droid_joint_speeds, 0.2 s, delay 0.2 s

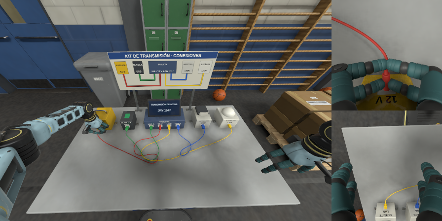R joints 97 115 -95 133 89 -93 -72, 282 -429 205, 1 0 -100, 0 100 0, 112, tips 19 -66 131, 19 66 131, -19 67 131, -19 -66 131. L joints 74 45 -97 48 94 -68 -90, 559 423 27, 0 0 -100, 5 100 0, 0, tips 19 5 107, 19 -5 107, -19 -10 107, -19 9 107. Torso joints 735. Base. Camera 135 -1 639, 71 -1 -70, -1 -100 0

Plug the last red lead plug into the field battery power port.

[0.00, -0.01, 0.00, 0.00, 0.00, 0.00, 0.01, 0.00, 0.000, 0.000, 0.000, 0.000, 0.000, 0.000, 0.000, 0.000, 0.000, 0.000, 0.000, 0.000, 0.05, 0.08, 0.00, 0.12, -0.02, -0.04, 0.05, 0.81, 0.000, 0.031, 0.009, 0.000, -0.032, 0.009, 0.000, -0.026, 0.008, 0.000, 0.028, 0.008, 0.000, 0.000, 0.000, 0.00]
